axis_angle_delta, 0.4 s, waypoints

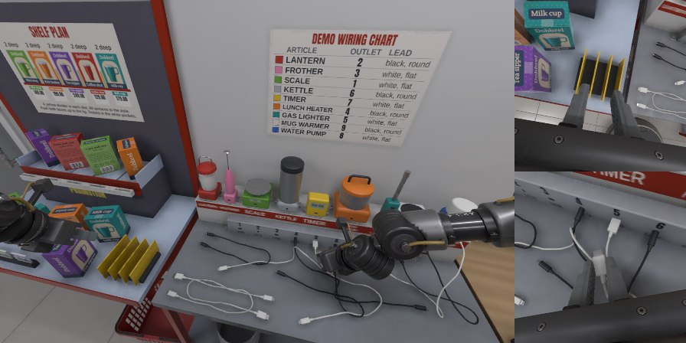R 517 -228 90, 55 18 -82, 31 -95 0, 16. L 505 406 247, 50 -13 -86, -25 -97 0, 30. Base. Head -3 36. Camera 138 -4 693, 81 -4 -59, -5 -100 0

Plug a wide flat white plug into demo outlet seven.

right position: -1.7 -11.6 -1.5; rotation: 0.00 0.02 -1.00 30.8; gripper: 0.0
left position: 0.0 0.0 0.0; rotation: 0.93 0.23 0.28 0.1
base: 0.0 0.0 0.0
